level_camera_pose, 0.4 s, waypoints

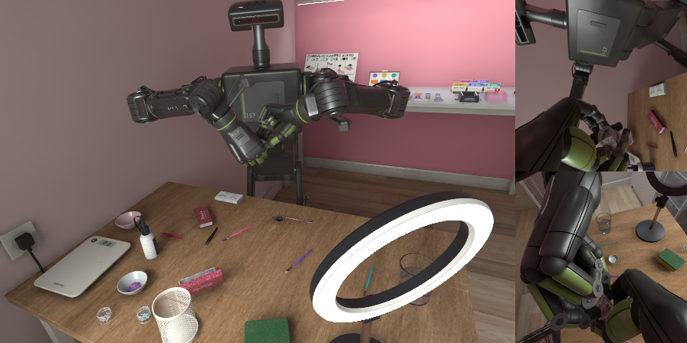R -18 337 768, 23 73 65, 54 46 -70, 4, tips 16 29 124, 17 49 124, 6 47 61, -10 44 56, -22 42 50. L -7 293 757, -69 72 -1, 26 24 -94, 19, tips 15 -31 124, 25 -68 125, 7 -62 124, -10 -43 56, -22 -42 51. Base. Camera 621, -4 45 89, 100 8 0
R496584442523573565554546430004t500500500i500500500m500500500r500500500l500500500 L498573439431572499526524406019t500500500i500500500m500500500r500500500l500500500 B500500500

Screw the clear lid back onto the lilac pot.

R495584442523573565554546430000t501526492i504479489m500499501 L498573439431573498495492400005t504468486i496522492m499510496l501501500
